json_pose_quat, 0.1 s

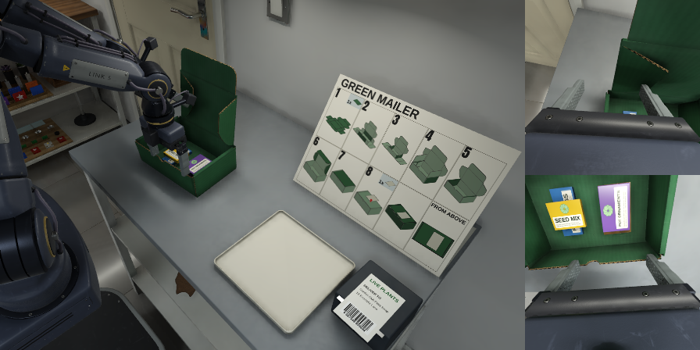R 436 -56 86, 1 0 -100, 9 -100 0, 109. L 566 97 149, 66 7 -75, 12 -99 1, 92. Base. Camera 89 -736 711, 52 52 -68, 71 -70 1
{"right": {"position": [0.436, -0.056, 0.086], "rotation": [0.000, -0.999, -0.045, -0.003], "gripper": 0.109}, "left": {"position": [0.566, 0.097, 0.149], "rotation": [0.016, -0.933, -0.056, -0.356], "gripper": 0.092}, "base": [0.000, 0.000, 0.000]}

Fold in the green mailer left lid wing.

{"right": {"position": [0.434, -0.056, 0.074], "rotation": [0.000, -0.999, -0.054, 0.001]}, "left": {"position": [0.572, 0.095, 0.148], "rotation": [0.018, -0.932, -0.055, -0.359]}}
